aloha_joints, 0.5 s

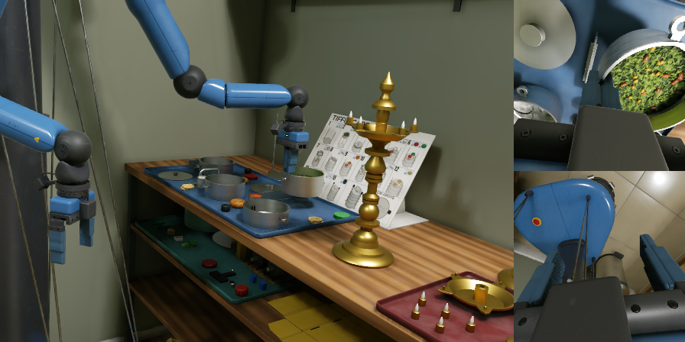R joints 0 -36 111 0 -75 0, 190 -216 851, 0 0 -100, 0 -100 0, 94. L joints 21 24 69 0 -93 32, 547 395 947, 0 0 -100, 79 -61 0, 4. Torso joints 845. Base. Camera 785 -1124 1308, -21 95 -24, 97 24 8
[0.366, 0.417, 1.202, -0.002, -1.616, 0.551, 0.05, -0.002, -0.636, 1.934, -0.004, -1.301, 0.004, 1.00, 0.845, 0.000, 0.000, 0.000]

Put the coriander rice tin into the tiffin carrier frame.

[0.499, 0.361, 1.437, -0.001, -1.808, 0.785, 0.00, 0.001, -0.637, 1.934, -0.004, -1.299, 0.001, 1.00, 0.845, 0.000, 0.000, 0.000]
